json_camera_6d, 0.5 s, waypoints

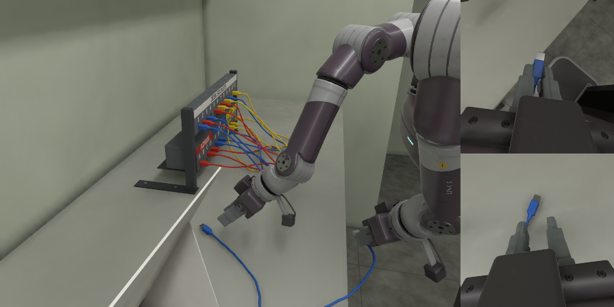R -6 149 888, -63 55 55, 38 -40 83, 28. L 278 171 749, -20 40 89, 96 -12 26, 14. Base. Camera 563, -1 -91 -41
{"right": {"position": [-0.006, 0.149, 0.888], "rotation": [-0.679, -0.733, -0.038, 0.384, -0.398, 0.833], "gripper": 0.028}, "left": {"position": [0.278, 0.171, 0.749], "rotation": [-0.211, -0.908, 0.362, 0.958, -0.118, 0.262], "gripper": 0.014}, "base": [0.000, 0.000, 0.000]}

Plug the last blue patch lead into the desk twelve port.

{"right": {"position": [-0.046, 0.177, 0.911], "rotation": [-0.678, -0.734, -0.037, 0.386, -0.398, 0.832], "gripper": 0.040}, "left": {"position": [0.278, 0.171, 0.749], "rotation": [-0.211, -0.908, 0.362, 0.958, -0.118, 0.263], "gripper": 0.000}, "base": [0.000, 0.000, 0.000]}
